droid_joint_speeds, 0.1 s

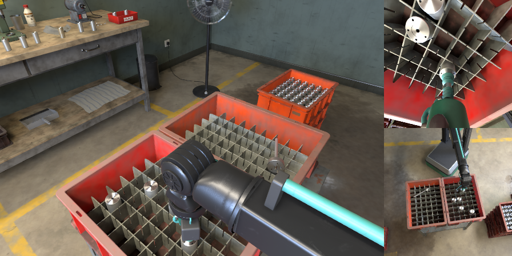R joints -46 92 202 202 0 -92 46, 668 632 86, 0 0 -100, 0 -100 0, 0. Torso joints 619. Camera 400 649 554, 80 -7 -60, -9 -100 0

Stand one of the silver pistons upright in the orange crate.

[0.00, -0.04, 0.002, 0.002, 0.00, 0.04, 0.00, 1.00, 0.000]
